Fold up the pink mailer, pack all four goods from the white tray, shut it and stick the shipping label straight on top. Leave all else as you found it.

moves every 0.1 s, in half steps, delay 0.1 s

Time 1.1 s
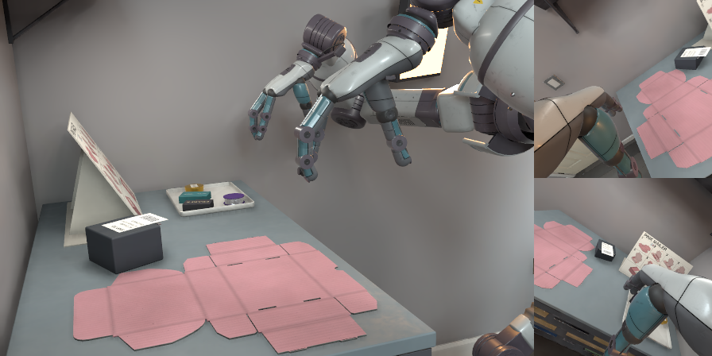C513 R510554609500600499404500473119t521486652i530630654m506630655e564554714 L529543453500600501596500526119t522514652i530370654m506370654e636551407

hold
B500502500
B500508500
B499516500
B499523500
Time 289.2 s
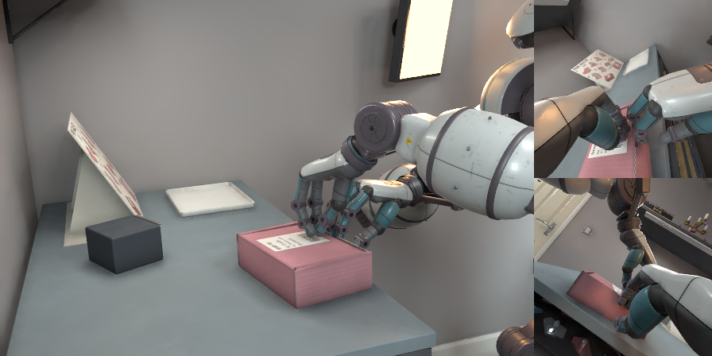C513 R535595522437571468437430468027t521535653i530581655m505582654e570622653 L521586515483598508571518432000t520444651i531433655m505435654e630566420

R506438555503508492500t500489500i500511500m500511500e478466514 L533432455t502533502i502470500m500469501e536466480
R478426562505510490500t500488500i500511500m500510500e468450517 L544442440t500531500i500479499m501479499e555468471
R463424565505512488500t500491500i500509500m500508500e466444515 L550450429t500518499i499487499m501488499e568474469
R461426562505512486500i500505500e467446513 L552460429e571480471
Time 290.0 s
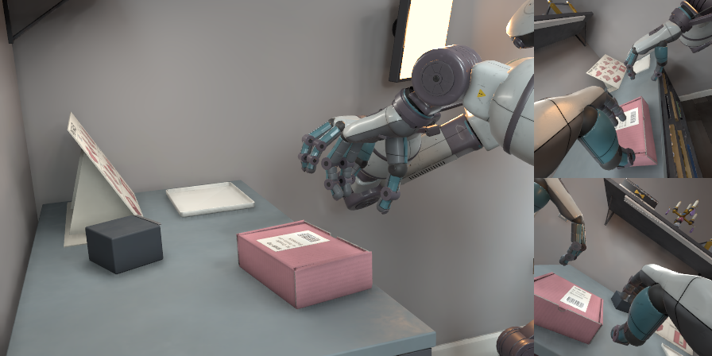C513 R527566547444580480424441474059t521518653i530598655m505598654e560604659 L538565491482598508571518432061t521483653i531401655m506402655e653556410

R488482515 L510492481i499501499
L502498496
hold
R500500500
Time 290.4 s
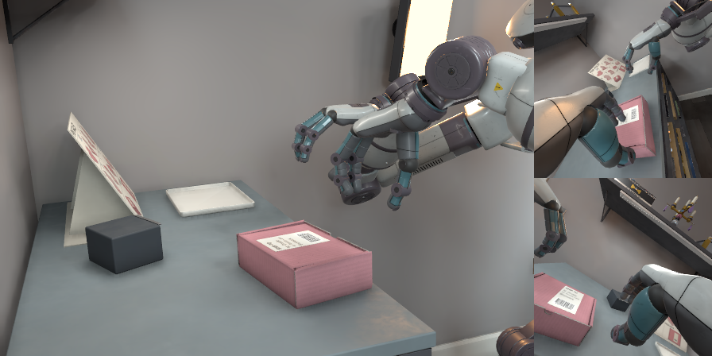C513 R525563550445582482422442475060t521518653i530598655m505598654e559601660 L541563487483598508571518432059t522482654i530403654m506402655e658554409

hold
hold
R502500502
hold
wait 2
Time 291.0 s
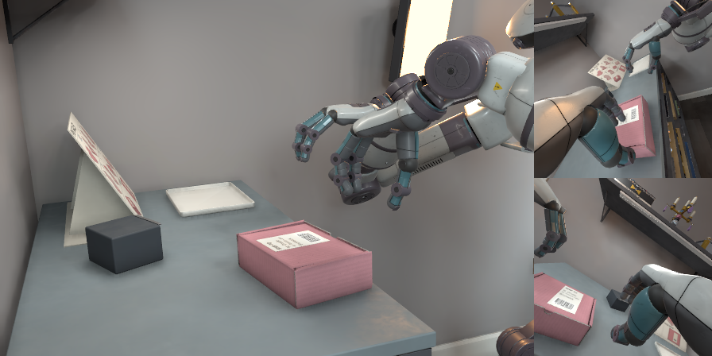C513 R525563550445582482422442475060t521518653i530598655m505598654e559601660 L541563487483598508571518432059t522482654i529403654m506402655e658554409

hold
hold
hold
hold
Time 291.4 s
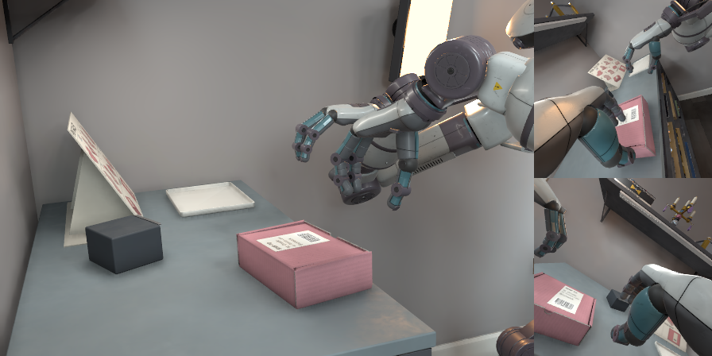C513 R526563550445582482422442475060t521518653i530598655m505598654e559601660 L541563487483598508571518432059t522482654i529403654m506402655e658554409

hold
hold
hold
hold
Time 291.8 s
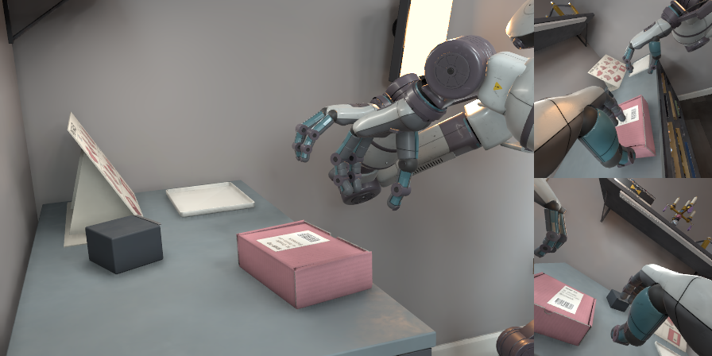C513 R526563550445582482422442475060t521518653i530598655m505598654e559601660 L541563487483598508571518432059t522482654i529403654m506402655e658554409

done
